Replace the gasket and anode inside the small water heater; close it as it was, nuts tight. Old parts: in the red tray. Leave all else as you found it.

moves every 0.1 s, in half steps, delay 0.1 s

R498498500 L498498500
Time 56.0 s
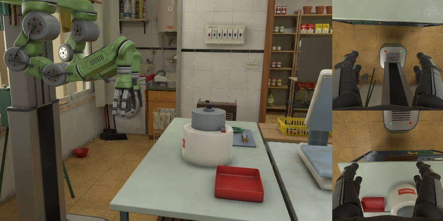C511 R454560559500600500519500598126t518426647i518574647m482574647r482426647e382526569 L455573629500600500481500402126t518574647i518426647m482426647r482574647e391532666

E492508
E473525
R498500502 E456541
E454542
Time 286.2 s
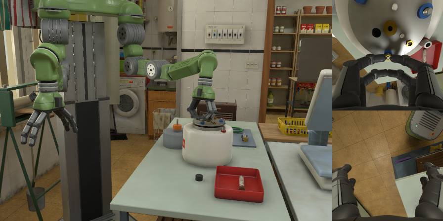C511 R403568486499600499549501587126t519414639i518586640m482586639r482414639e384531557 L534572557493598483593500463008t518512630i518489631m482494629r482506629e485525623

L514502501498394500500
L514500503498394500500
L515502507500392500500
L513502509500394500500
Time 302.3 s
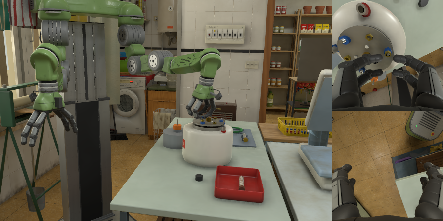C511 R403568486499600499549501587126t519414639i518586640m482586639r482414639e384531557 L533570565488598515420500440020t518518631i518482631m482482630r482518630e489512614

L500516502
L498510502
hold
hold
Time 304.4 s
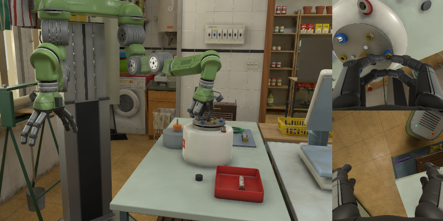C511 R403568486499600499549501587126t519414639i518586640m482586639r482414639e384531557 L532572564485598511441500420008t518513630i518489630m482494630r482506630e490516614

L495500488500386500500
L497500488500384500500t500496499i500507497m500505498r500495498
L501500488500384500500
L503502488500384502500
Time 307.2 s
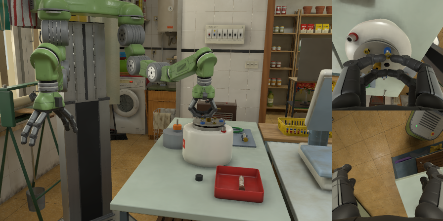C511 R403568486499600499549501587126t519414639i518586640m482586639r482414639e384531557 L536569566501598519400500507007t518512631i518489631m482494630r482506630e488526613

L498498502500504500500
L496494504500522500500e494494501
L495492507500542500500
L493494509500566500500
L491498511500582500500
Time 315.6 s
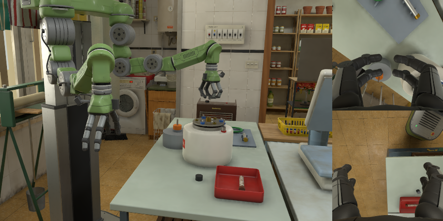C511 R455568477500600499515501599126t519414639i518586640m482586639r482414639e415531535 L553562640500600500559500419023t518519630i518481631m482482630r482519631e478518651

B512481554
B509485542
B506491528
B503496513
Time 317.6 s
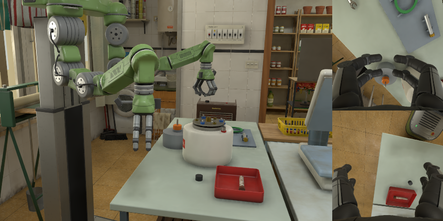C511 R479568479500600499499501600126t519414639i518586640m482586639r482414639e427531530 L549562656500600500571500429023t518519630i518481631m482482630r482519631e474518654

hold
hold
hold
hold
R515496510
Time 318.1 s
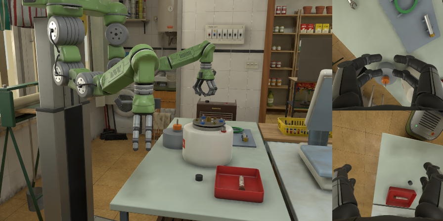C511 R479568479500600499499501600126t519414639i518586640m482586639r482414639e427531531 L549562656500600500571500429023t518519630i518481631m482482630r482519631e474518654

R536496523500502500500
R554494536500504500500
R567492545500504500500
R577492557500504500500
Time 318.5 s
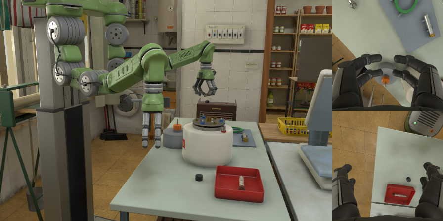C511 R490567486499600499501501600126t519414639i518586640m482586639r482414639e433528532 L549562656500600500571500429023t518519630i518481631m482482630r482519631e474518654

R580492566499504498500
R579492573499504498500
R576490576501504498500
R573490581502504499500
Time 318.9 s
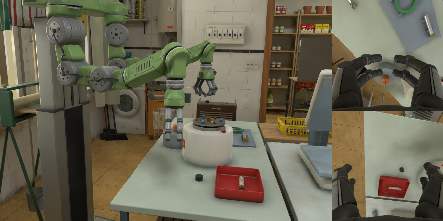C511 R506566499499600499504501600126t519414639i518586640m482586639r482414639e440526535 L549562656500600500571500429023t518519630i518481631m482482630r482519631e474518654

R573490585502506499500
R568492591499506498500
R565492594499504498500
R559492597501504498500
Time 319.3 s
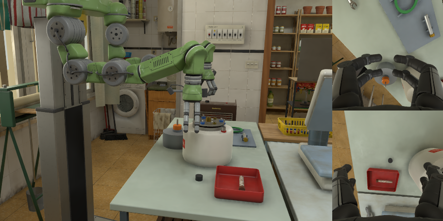C511 R523564520499600499508501600126t519414639i518586640m482586639r482414639e452519543 L549562656500600500571500429023t518519630i518481631m482482630r482519631e474518654

R557490602501504498500e539466541 Le504502499
R551490606501504498500
R546490609501506498500
R541492613
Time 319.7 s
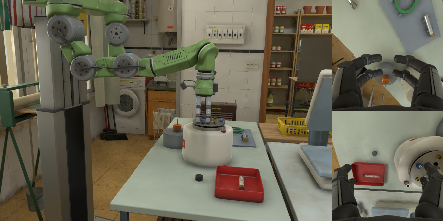C511 R534563540500600499511501599126t519414639i518586640m482586639r482414639e457514550 L549562656500600500571500429023t518519630i518481631m482482630r482519631e474518654

R537492612500504500500
R528492604500504500500
R520492592501504498500e523488543
R513494573e516494535
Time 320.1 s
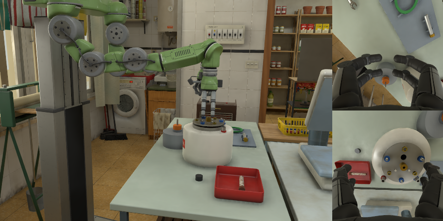C511 R542561565500600499515501599126t519414639i518586640m482586639r482414639e465508563 L550562656500600500571500429023t518519630i518481631m482482630r482519631e474518654

R507496552502502499500e514492525
R501494527e508492512
Re503498503
hold
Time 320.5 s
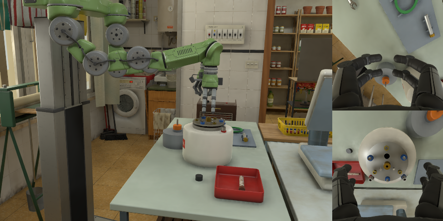C511 R544561573500600500516500599126t519414639i518586640m482586639r482414639e467507567 L549562656500600500571500429023t518519630i518481631m482482630r482519631e474518654

hold
hold
hold
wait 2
R496516495
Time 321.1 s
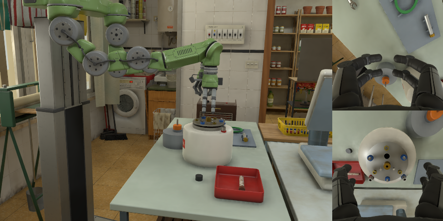C511 R544561573500600500516500599126t519414639i518586640m482586639r482414639e467507567 L549562656500600500571500429023t518519630i518481631m482482630r482519631e474518654

R498534494500502500500
R497542497e503534497
R497540497e499532498
R496538499e499522498
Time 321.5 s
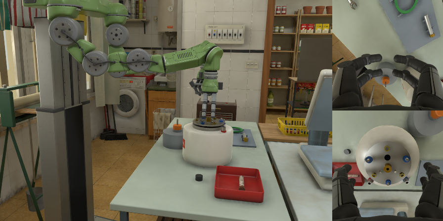C511 R544568572500600500517500599126t519414639i518586640m482586639r482414639e467513566 L549562656500600500571500429023t518519630i518481631m482482630r482519631e474519654

R498528499
R496526499
R496518499
R496512499
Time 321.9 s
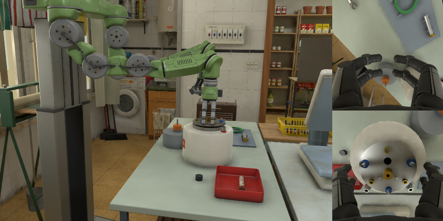C511 R544574572500600500517500599126t519414639i518586640m482586639r482414639e466515566 L549562656500600500571500430023t518519630i518481631m482482630r482519631e475519654

hold
hold
hold
Rt500505504i500494504m500494504r500506504 Lt500505500i500495499m500494500r500505500
Rt500511507i500488507m500489507r500512507
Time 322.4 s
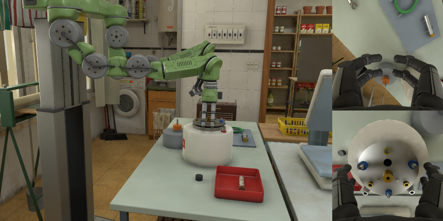C511 R544576572500600500517500599126t519415640i518585640m482585640r482415640e466516566 L550562656500600500571500429024t518520630i518480631m482481630r482519631e475519654

Rt500512507i500487507m500488507r500513507 Lt500504501i500496500
Rt500511504i500487504m500487504r500512504 Lm500498500
Rt500508502i500489502m500487502r500511502 Lr500501500
Rt500504500i500502500m500501500r500502501
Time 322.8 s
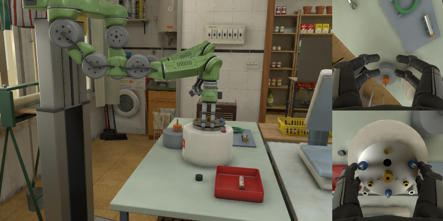C511 R544576572500600500517500599126t519427646i518573645m482573645r482427645e466516566 L549562656500600500571500429032t518524631i518476631m482476630r482523631e475519654

Rt500504501i500482506m500483506r500519506
Rt500517504i500462507m500463507r500538507
Rt500527505i500445503m500445504r500553503
Ri500448503m500448503
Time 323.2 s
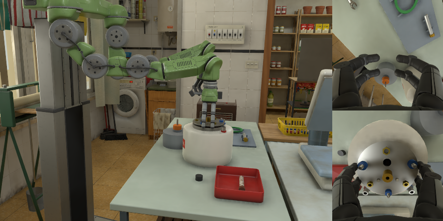C511 R544575572500600500517500599126t519427646i518571647m482571647r482428646e466516566 L549562656500600500571500429032t518524631i518476631m482476630r482524631e475519654

R496494499t499528505m500450503
R496484499t499528505i500451503
R497476497
R498468499
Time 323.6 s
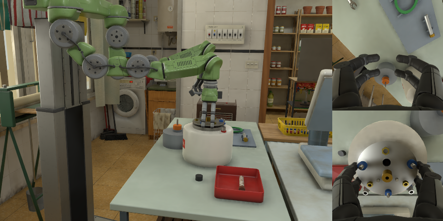C511 R544574572499600500517500599126t520428646i518570647m482570647r482428646e466515566 L550562656500600500571500429032t518524631i518476631m482476630r482524631e475519654

R496466499
R495462497
R498456499
R498444499
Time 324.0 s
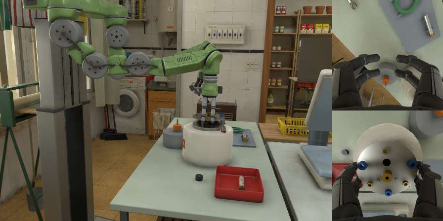C511 R544567572500600500517500599126t520428646i518570647m482570647r482428646e466512566 L549562656500600500571500429032t518524631i518476631m482476630r482524631e474519654

R498434499t498528505i501451503m501451503r501553503
R496428499
R496428499
R496428499
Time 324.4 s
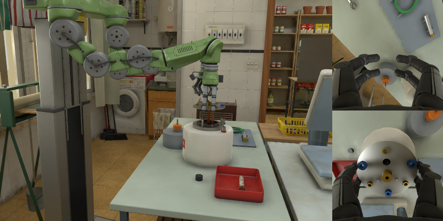C511 R544556572500600500517500599126t520428646i518570647m482570647r482428646e467506566 L550562656500600500571500429032t518524631i518476631m482476630r482524631e474519654

R495438489500502500500i501451503m501452504r501553503e509476495 L496498487500498500500e504498499
R494448471500506500500 L500500465500492500500
R492464442500510500500t497528505i501451503m501452504r501553503 L504500436500486500500
R491476413500516500500i501451503m501452504r501553503 L504502413500482500500
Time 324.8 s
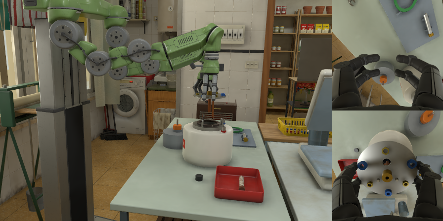C511 R544543566500600500521500598126t520428646i518570647m482570647r482428646e468499563 L550562649499600500575500433032t518524631i518476631m482476630r482524631e475519651

R483488392500520500500i501451503m501452504r501553503 L501502396499478498500
R479488383502522499500t498529505i501452503m501452504r501553503 L496504385499476498500
R472488383500524500500i502452503m502452504r502553503 L488502381499476498500
R467486385498524501500i502452503m502452504r502553503 L482504380500474500500
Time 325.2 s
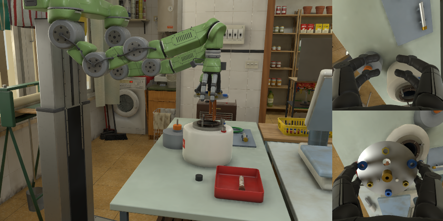C511 R541542545500600501534499594126t520428646i518570647m482570647r482428646e466498555 L551563629500600500584500445032t518524631i518476631m482476630r482524631e477521645

R461486388498524501500i502452503m502452504r502553503 L478504381500474500500
R459486389499524498500i502452503m502452504r502553503 L472504383499474498500
R454488392499522498500i502452503m502452504r502553503 L464504383498476499500e498506449
R450488394498522501500t497529505i502452503m502452504r502553503 L458504383498476501500
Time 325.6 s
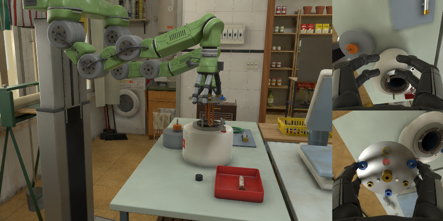C511 R532541518501600500552499586126t520428646i518570647m482570647r482428646e460497541 L545565600500600501593500464032t518524631i518476631m482476630r482524631e477524631

R445486397498524501500i502452503m502452504r502553503 L454504391498476501500
R442486400500524500500i502452503m502452504r502553503 L453504403498478499500
R441486411500522500500i502452503m502452504r502553503 L457502423498482499500
R444488422498520501500i502452503m502452504r502553503 L465502444498486501500
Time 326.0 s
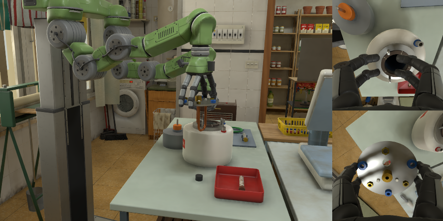C511 R521539496501600501566499575126t519428646i518570647m482571647r482428646e454496531 L536566578500600501598500479032t518524631i518476631m482476630r482524631e475526622

R451490439498516501500i502452503m502452504r502553503 L478500467498490501500
R462490455498512501500i502452503m502452504r502553503 L488500489
R476490474i502452503m502452504r502553503 L496498501
R490492493498502501500i502452503m502452504r502553503
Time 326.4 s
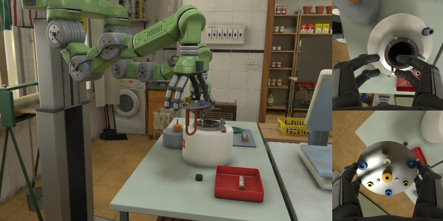C511 R513538485500600500572500569126t519428646i518570647m482571647r482428646e450495527 L533567573500600500599500484032t518524631i518476631m482476630r482524631e475526619

Ri502452503m502452504r502553503
Rt497530505i502452503m502453504r502553503
Ri502453503m502453504r502554503
Ri502453503m502453504r502554503
Ri502453504m502453504r502554503
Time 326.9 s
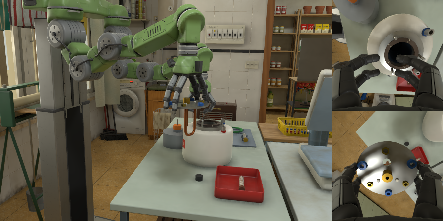C511 R513538485500600500572500569126t519428646i518570647m482571647r482428646e450495526 L533567573500600500599500484032t518524631i518476631m482476630r482524631e475526620

R496492507i502453504m502453504r502554503 L497498505
R496492509i503453504m503453504r502554503
Ri503453504m503453504r502554503
Ri503453504m503453504r503554503e514524490
Ri503453504m503453504r503554503e514524490
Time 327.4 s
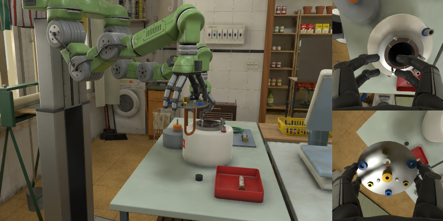C511 R513538485500600500572500569126t519428646i518571647m482571647r482428646e449495526 L533567574500600500599500484032t518524631i518476631m482476630r482524631e475526620

Ri503453504m503453504r503554503
Ri503453504m503453504r503554503
Ri503453504m503453504r503554503
Ri503453504m503453504r503554503 L497506505
Ri503453504m503453504r503554503 L495522506
Ri503453504m503453504r503554503 L495534506
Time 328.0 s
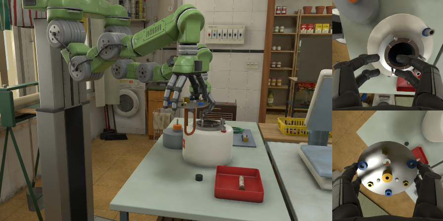C511 R513538485500600500572500569126t519428646i518571647m482571647r482428646e449495526 L533568574500600500599500484032t518524631i518476631m482476630r482524631e475527620

Ri503453504m503453504r503554503 L497536505
Ri503453504m503453504r503554503 L497532505
Rt497531505i503453504m503453504r503554503 L497526505
Ri503453504m503453504r503554503 L497520503
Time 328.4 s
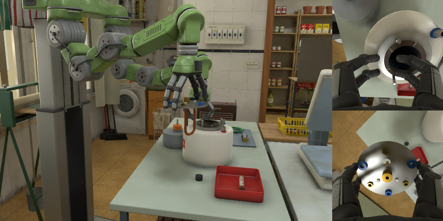C511 R513538485500600500572500569126t519428646i518571647m482571647r482428646e449495526 L533575574500600500599500484032t518524631i518476631m482476630r482524631e474532620

Ri503453504m503453504r503554503 L499518502
Ri503453504m503453504r503554503 L499512502
Ri503454504m503453504r503554503
Ri503454504m503453504r503554503
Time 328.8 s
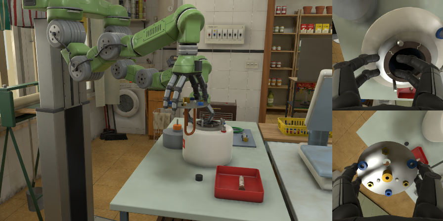C511 R513538485500600500572500569126t519428646i518571647m482571647r482428646e449495526 L533579574500600500599500484032t518524631i518476631m482476630r482524631e473534621

Ri503454504m503453504r503554503
Ri503454504m503453504r503554503 Lt500499500i500501500r500499500
Ri503454504m503453504r503554503 Lt500494500i500505500m500505500r500495500
Ri503454504m503453504r503554503
Ri503454504m503453504r503554503 Li500505500r500495500
Ri503454504m503453504r503554503 Lt500498500i500505500m500505500r500495500
Ri503454504m503454504r503554503 Lt500498500i500505500m500505500r500495500
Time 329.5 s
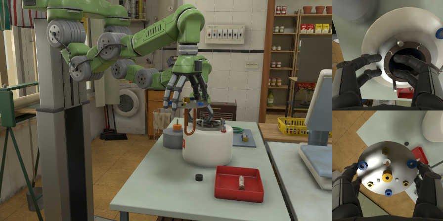C511 R513538485500600500572500569126t519428646i518571647m482571647r482428646e449495526 L533579574500600500599500484021t518519631i518481631m482481630r482519631e473534621

Ri503454504m503454504r503554503 Lt500498500i500505500m500505500r500495500
Ri503454504m503454504r503554503 Lt500497500i500505500m500505500r500495500
Ri503454504m503454504r503554503 Lt500496500i500505500m500505500r500495500
Ri503454504m503454504r503554503 Lt500496500i500505500m500505500r500495500
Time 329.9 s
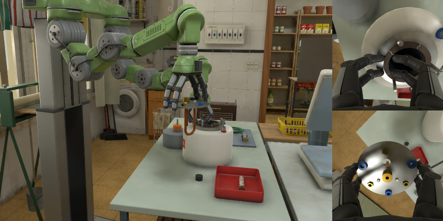C511 R513538485500600500572500569126t519428646i518571647m482571647r482428646e449495526 L533579574500600500599500484013t518516631i518487631m482486630r482513631e473534621

Ri503454504m503454504r503554503 Lt500496500i500505500m500505500r500495500
Rt498532505i503454504m503454504r503554503 Lt500500499i500501499m500501499r500499499
Ri503454504m503454504r503554503 L497500505t500498498i500504497m500504497r500496497
Ri503454504m503454504r503554503 Lt500496496i500507495m500507495r500493495
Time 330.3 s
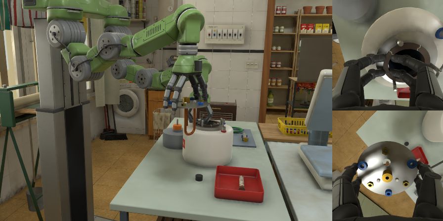C511 R513538485500600500572500569126t519428646i518571647m482571647r482428646e449495526 L533579574500600500599500484009t518514631i518489631m482488631r482511631e473534621

Ri503454504m503454504r503554503 Lt500495496i500508495m500509495r500491494
R505492517500498500500i503454504m503454504r503554503 L499492502r500491495
R519492538500492500500i503454504m503454504r503554503e515510510 L497480503t501495497
R533492563500486500500i503454504m503454504r503554503e525520522 L497468503
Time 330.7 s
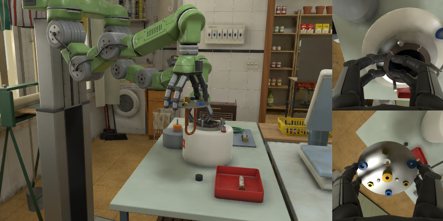C511 R515538488500600500571500571126t519428646i518571647m482571647r482428647e451496528 L533577574500600500599500484008t518514630i518490630m482488630r482512631e474533621

R540494582500482500500i503455504m503454504r503554503e530516531 L499464504m500508496
R545492599500478500500i503455504m503454504r503554503 L499458504
R546494609500476500500i503455504m503454504r503554503 L500456506
R544494614499476498500i503455504m503454504r503554503 L509462518500496500500
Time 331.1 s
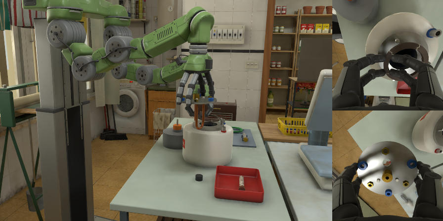C511 R525538508500600500559500581126t519428646i518571647m482571647r482428647e456498536 L533569574500600500599500484009t519514631i518489630m482488630r482512631e474528620

R538492616501476498500i503455504m503454504r503554503 L526476538500490500500
R533492620502476499500i503455504m503454504r503554503 L541488563502484499500
R529492621500474500500i503455504m503454504r503554503 L554492584500478500500
R523494622500474500500i503455504m503454504r503554503 L558494600500474500500
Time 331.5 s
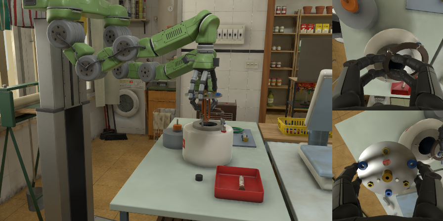C511 R533538533500600500543500590126t519428646i518571647m482571647r482428647e460497548 L542566586500600500600500495009t519514631i518489630m482488630r482512631e478526625

R517494622500476500500i503455504m503454504r503554503e515502552 L558494606500472500500
R510494622501476498500i503455504m503454504r503554503e511504553 L553494612502472499500
R503492620501476498500i503455504m503454504r503554503e509504554 L548494615501474498500e519494524
R497492613502476499500i503455504m503454504r503554503 L540492617501474498500
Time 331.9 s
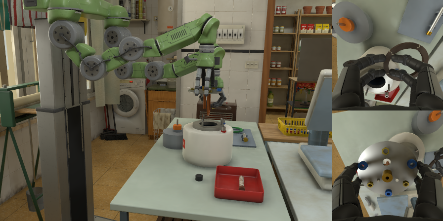C511 R536538559501600500526500597126t519428646i518571647m482571647r482428647e461498560 L554565610500600500599500515009t519514631i518489630m482488630r482512631e484525634

R493494604500478500500i503455504m503454504r503554503 L534492619500472500500
R491494584500482500500t497532505i503455504m503454504r503554503 L528492619500472500500
R491494563502488499500i503455504m503454504r503554503 L522494621501472498500i500508496r500490494
R494494535502492499500i503455504m503454504r503554503 L517494622501472498500
